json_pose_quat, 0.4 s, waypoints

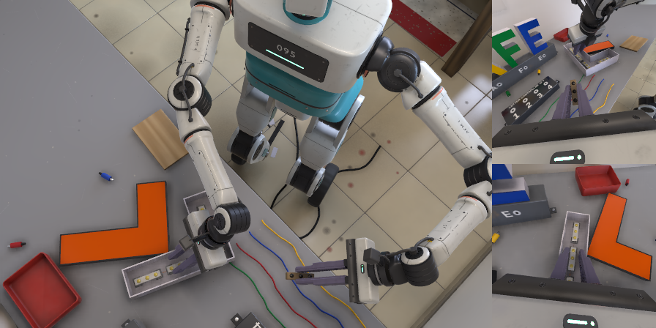R 652 -1 56, 45 -36 -82, -62 -79 0, 25. L 538 274 138, 41 -71 -57, -87 -50 -1, 15. Base. Camera 737 238 1222, -31 -18 -93, -51 86 0
{"right": {"position": [0.652, -0.001, 0.056], "rotation": [0.099, 0.901, -0.310, 0.286], "gripper": 0.025}, "left": {"position": [0.538, 0.274, 0.138], "rotation": [0.230, 0.766, -0.447, 0.401], "gripper": 0.015}, "base": [0.000, 0.000, 0.000]}

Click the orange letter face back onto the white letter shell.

{"right": {"position": [0.668, -0.073, 0.095], "rotation": [0.122, 0.876, -0.362, 0.295]}, "left": {"rotation": [0.226, 0.771, -0.442, 0.399], "gripper": 0.000}}
